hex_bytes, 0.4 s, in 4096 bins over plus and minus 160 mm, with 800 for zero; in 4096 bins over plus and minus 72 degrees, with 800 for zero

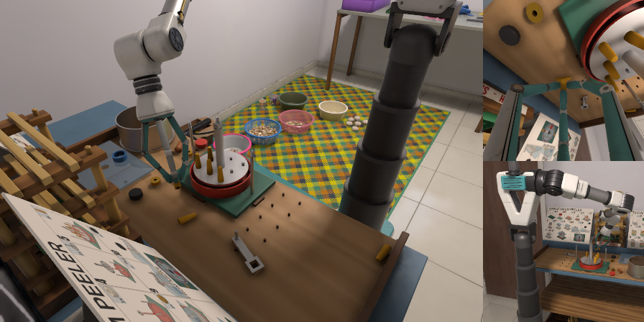R -166 462 548, 21 90 -38, 96 -27 -10, 10, tips 0 -12 198, 11 6 199, -8 4 198. Base. Camera 567, -1 60 80, 100 2 0

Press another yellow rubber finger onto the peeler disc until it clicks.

8C5B0064A999AAA883FFF8008008007F37F97FA80E7F97FA800800800
